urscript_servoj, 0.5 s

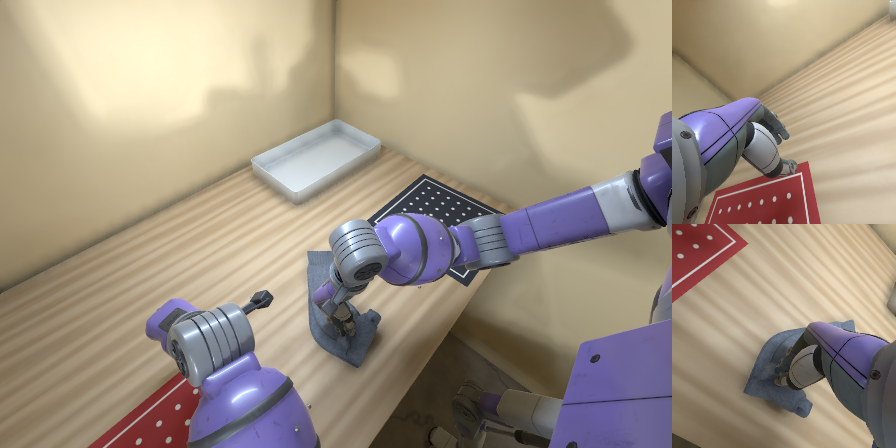R joints 61 -4 -57 93 22 -111 61, 379 112 39, -48 -1 -88, 88 3 -48, 0, tips 14 36 126, 21 50 125, 5 50 126, -13 47 122. L joints 40 34 -6 108 20 -74 24, 552 312 85, 14 2 -99, -98 -16 -14, 35, tips 15 -21 124, 21 -72 126, 4 -71 125, -13 -73 121. Torso joints 440. Base. Camera 233 324 596, 44 -53 -72, -76 -66 2
servoj([1.0593, -0.0760, -0.9879, 1.6276, 0.3845, -1.9328, 1.0615]) # right
rq_move(255) # right
set_thumb([0.014, 0.036, 0.126]) # right
set_index([0.021, 0.050, 0.125]) # right
set_middle([0.005, 0.050, 0.126]) # right
set_ring([-0.013, 0.047, 0.122]) # right
servoj([0.6925, 0.5891, -0.1055, 1.8824, 0.3444, -1.2994, 0.4206]) # left
rq_move(162) # left
set_thumb([0.015, -0.021, 0.124]) # left
set_index([0.021, -0.072, 0.126]) # left
set_middle([0.004, -0.071, 0.125]) # left
set_ring([-0.013, -0.073, 0.121]) # left
set_torso([0.440])
set_base([0.000, 0.000, 0.0000])

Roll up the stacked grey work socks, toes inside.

servoj([1.1138, -0.0933, -0.9766, 1.4942, 0.4740, -1.9000, 1.0620]) # right
rq_move(254) # right
set_thumb([0.015, 0.040, 0.123]) # right
set_index([0.021, 0.056, 0.125]) # right
set_middle([0.004, 0.058, 0.125]) # right
set_ring([-0.014, 0.061, 0.123]) # right
servoj([0.6926, 0.5891, -0.1051, 1.8806, 0.3459, -1.2981, 0.4198]) # left
set_index([0.021, -0.071, 0.126]) # left
